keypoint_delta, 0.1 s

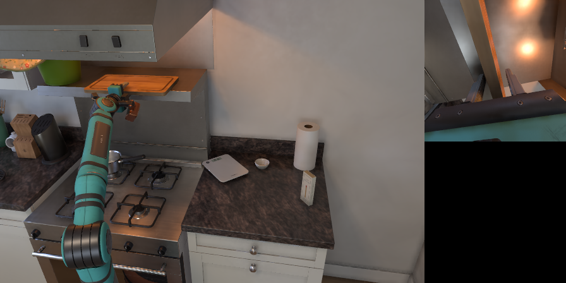R -396 502 1411, 19 -1 98, 0 -100 -1, 45. Camera 992, -2 48 88, 100 4 0

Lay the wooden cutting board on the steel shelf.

R498499486500502499500502501
